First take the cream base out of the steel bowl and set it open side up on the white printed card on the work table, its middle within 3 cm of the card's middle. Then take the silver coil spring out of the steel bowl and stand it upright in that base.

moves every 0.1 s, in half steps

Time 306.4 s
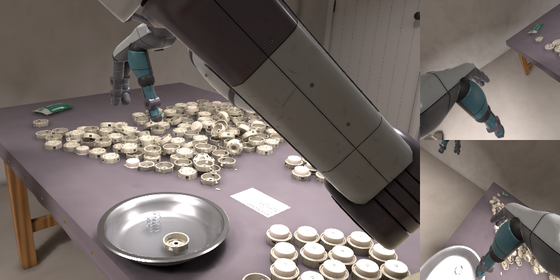C520 R465557451500600500437500578119t521486652i530630654m506630655e556556363 L322558459500600500564500423119t521514652i530370654m506370654e326560339

hold
R503504499500498500500t500503501i500497501m500496500
R504508495500494500500t500507501i500493501m500493500
R508514488500488500500t500510501i500490501m500490500
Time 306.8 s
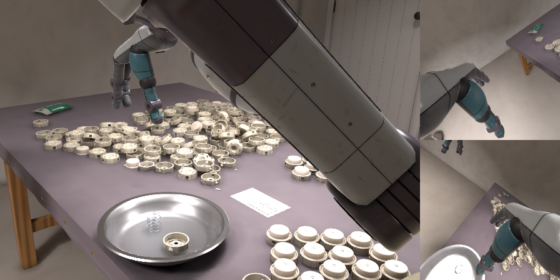C520 R466558450500600500434500575112t521492653i530624655m506625654e556556362 L322558459500600500564500423119t521514652i530370654m506370654e326560339

R512520484500482500500t500511500i500490500m500489500
R517530479500476500500t500510500i500490500m500489500
R520536477500470500500t500510500i500490500m500489500
R522542473500466500500t500510500i500490500m500489500
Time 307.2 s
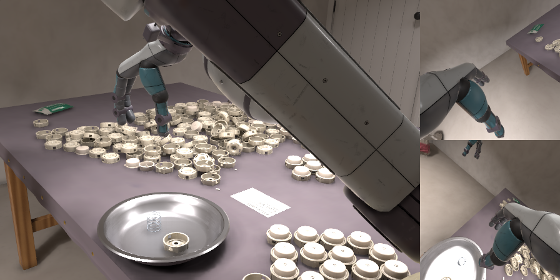C520 R470565445500600500421500561085t521505653i530610655m506611654e559554354 L322558459500600500564500423119t521514652i530370654m506370654e326560339

R523544471500464500500t500506500i500491500m500495500
R523544471500464500500t500505500i500496500m500495500
R524544474500464500500t500504500i500497500m500496500
R522546473498464499500t500499500i500500499m500499500
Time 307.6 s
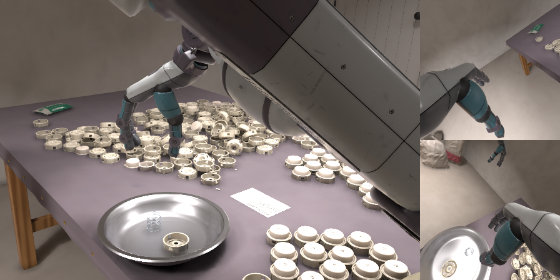C520 R475575439500600501407500537072t522511653i530604655m506604655e563549345 L322558459500600500564500423119t521514652i530370654m506370654e326560339

R522548473497464501500t500507500i500495500m500498500e511486481
R521548475500464500500t500501500i500499500
R521546475500466500500t500505500i500497500m500498500
R521546475498466499500t500499500i500501500
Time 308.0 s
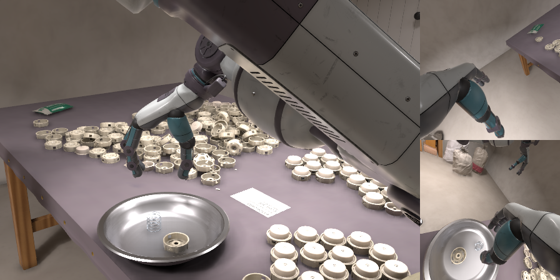C520 R479585433500600501401500511067t522514653i530601655m506603655e565546342 L322558459500600500564500423119t521514652i530370654m506370654e326560339

R521548475498464499500
R518548477500464500500i500502500
R516546481500468500500
R513540482498476499500
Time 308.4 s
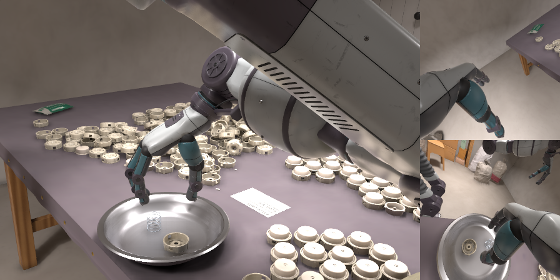C520 R483594429499600501401500488068t522513653i530603655m506603655e568542342 L322558459500600500564500423119t521514652i530370654m506370654e326560339

R511532486
R509526491
R505518494
R503510495
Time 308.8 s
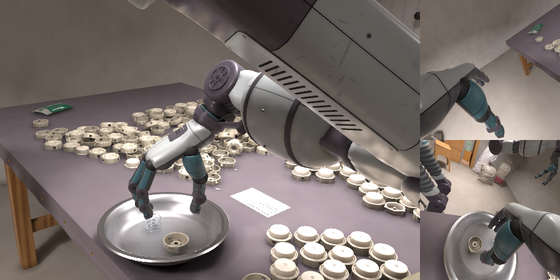C520 R485600426500600500401500484069t522513653i530603655m506603655e568542341 L322558459500600500564500423119t521514652i530370654m506370654e326560339

R502506496
hold
hold
R501500498t500501500
R504500491t500504500i500496500m500496500
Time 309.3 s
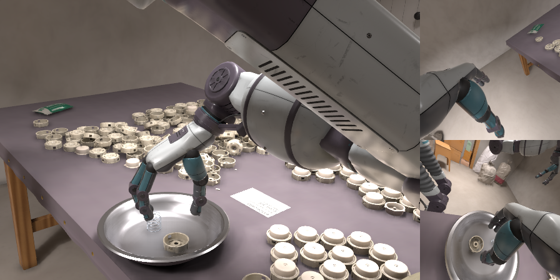C520 R485601426500600500401500484069t522513653i530603655m506603655e568542340 L322558459500600500564500423119t521514652i530370654m506370654e326560339

R509504482t500503500i500498500m500499500
R511520478t500506500i500496500m500498500
R508536479t500502500i500498500m500498500
R505542489t500502500i500498500e488512483
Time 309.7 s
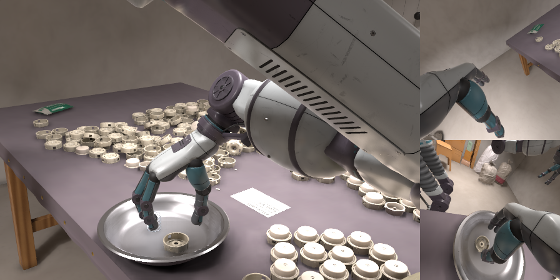C520 R487605422500600500401500484060t522518653i530599655m506600655e568542335 L322558459500600500564500423119t521514652i530370654m506370654e326560339

R501538498t500506499i500495499m500496499e488514492
R499530502t500499500i500499500m500499500e492512498
R500524500i500501500
R501518498
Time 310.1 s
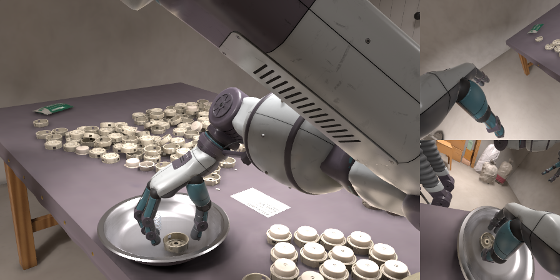C520 R487612422500600500401500484058t522519653i530597654m506598654e566544334 L322559459500600500564500423119t521514652i530370654m506370654e327560339

R500512500t500502500i500498500m500498500
R500508500t500506500i500494500m500495500
R500504500t500509500i500491500m500492500
Rt500510500i500490500m500490500
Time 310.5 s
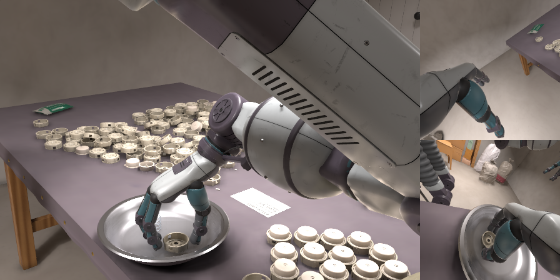C520 R487614422500600500401500484049t522523653i530592654m506593655e565545334 L322558459500600500564500423119t521514652i530370654m506370654e326560339

Rt500502500i500499500m500499500
Rt500506499i500498499m500500499
Rt500511498i500496499m500499499
Ri500494499
Rt501510498i500492499m500495499
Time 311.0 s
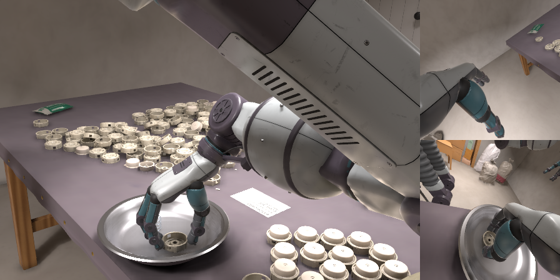C520 R487614422500600500401500484043t521527653i530590654m506591654e565545334 L322558459500600500564500423119t521514652i530370654m506370654e326560339

R500498500m500494499
R500488500t501510498
R500474500
R505454504m500496499
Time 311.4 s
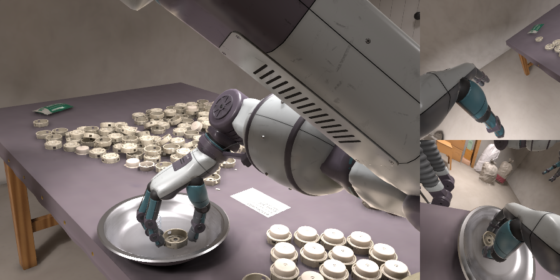C520 R487611422500600500401500484042t522527653i530589654m506590654e566544334 L322558459500600500564500423119t521514652i530370654m506370654e326560339

R512440512
R531438533500504500500
R551446556500510500500
R567470573498514499500
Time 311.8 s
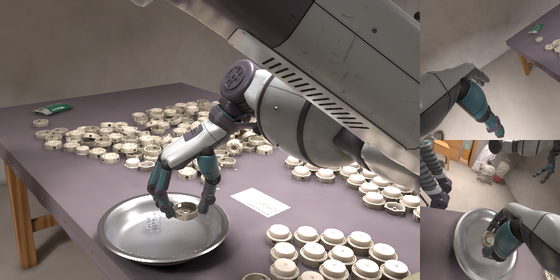C520 R493598428500600500401500487042t522527653i530589654m506590654e569539338 L322558459500600500564500423119t521514652i530370654m506370654e326560339

R576492582500516500500
R579504585500518500500e499506535
R579506585500518500500
R579508585501516498500
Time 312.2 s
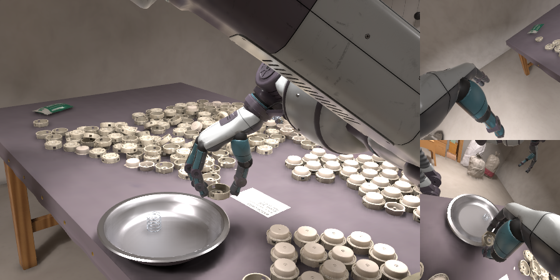C520 R508598444499600500400499498042t522527653i530589654m506590654e570540346 L322558459500600500564500423119t521514652i530370654m506370654e326560339

R577510584501516498500
R572516580501516498500
R567524573501514498500
R554532558502510496500
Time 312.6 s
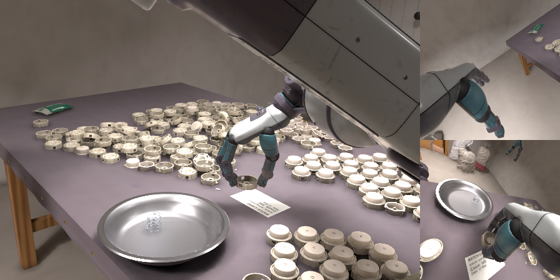C520 R526601463499600499401499511042t522527653i530589654m506590654e569540356 L322558459500600500564500423119t521514652i530370654m506370654e326560339

R539536543
R526532528
R516524517503502499500
R507516508
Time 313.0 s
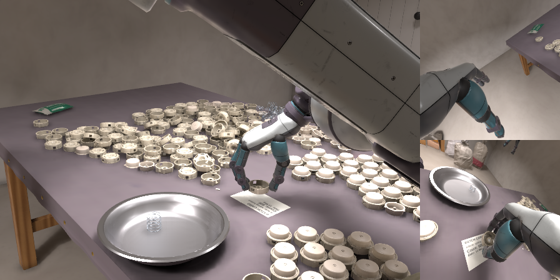C520 R532608470499600500401500513042t522527653i530589654m506590654e568541362 L322558459500600500564500423119t521514652i530370654m506370654e326560339

R503510504
hold
hold
hold
R502508501
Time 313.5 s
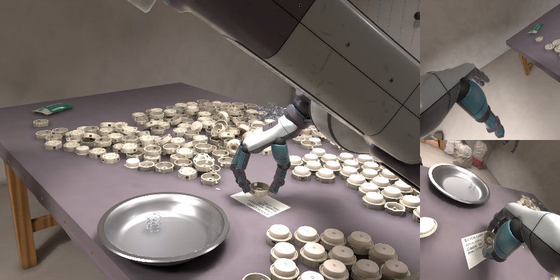C520 R532609470500600500401500513042t522527653i530589654m506590654e567542362 L322558459500600500564500423119t521514652i530370654m506370654e326560339

R504516502
R503520504
R501518503
R499514502
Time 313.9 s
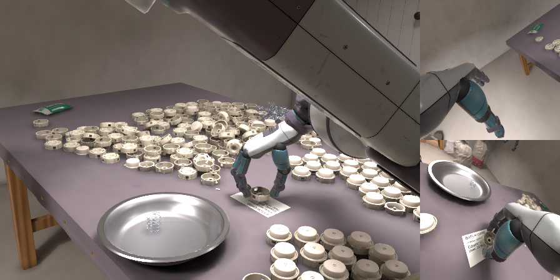C520 R533613471500600500401500514042t522527653i530589654m506590654e567543363 L322558459500600500564500423119t521514652i530370654m506370654e326560339

R500510500
R500506500
R500504500t500508499i500495499m500497499
R500504500t500503500i500498500m500499500
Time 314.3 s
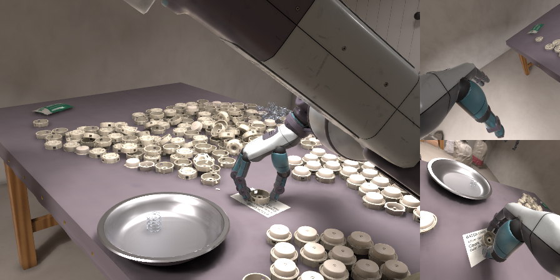C520 R533614471500600500401500514042t522527653i530589654m506590654e566543363 L322558459500600500564500423119t521514652i530370654m506370654e326560339

Rt500499500i500501500m500501500
hold
Ri500501500m500501500
Rt500499500i500501500m500501500
Rt500498500i500503500m500503500
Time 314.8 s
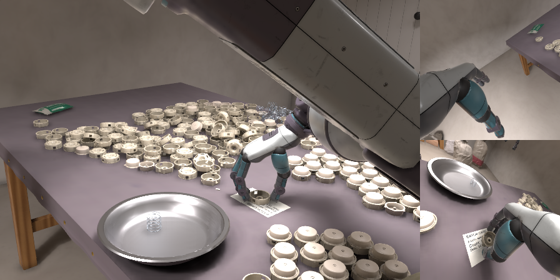C520 R533615471500600500401500514046t522525653i530591654m505592655e566544363 L322558459500600500564500423119t521514652i530370654m506370654e326560339

Rt500497500
R500498500t500498500
R500496500
R500486500
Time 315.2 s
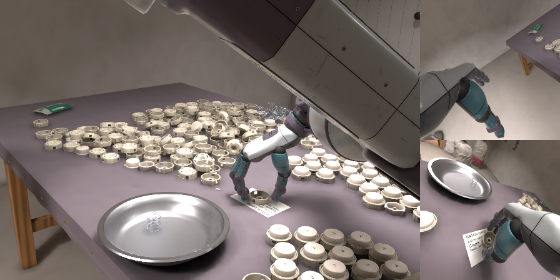C520 R533614471500600500401500514051t521522653i530594654m505594655e566543363 L322558459500600500564500423119t521514652i530370654m506370654e326560339

R500474500
R493456496
R485440490
R464438478500494500500
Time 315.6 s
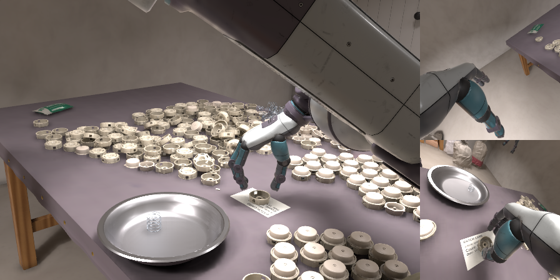C520 R531605470500600501401500514051t521522653i530594654m505594655e568541361 L322558459500600500564500423119t521514652i530370654m506370654e326560339

R440448464498488499500t500501500m500499500
R420464454498486499500
R409480449499486502500t500505500i500497500m500498500
R405490445499484502500t500501500i500499500
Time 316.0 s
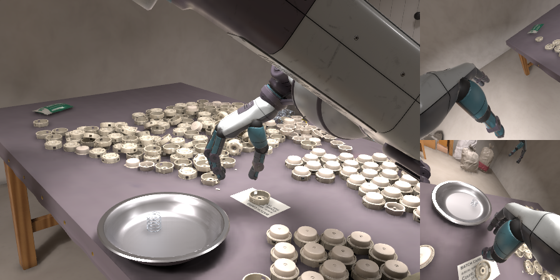C520 R515597461501600501400501504048t521524653i530593654m505593655e569540357 L322558459500600500564500423119t521514652i530370654m506370654e326560339

R403492444499484502500t500502500i500498500
R402492445499484502500t500499500
R402492445499484502500
R406498447499484502500
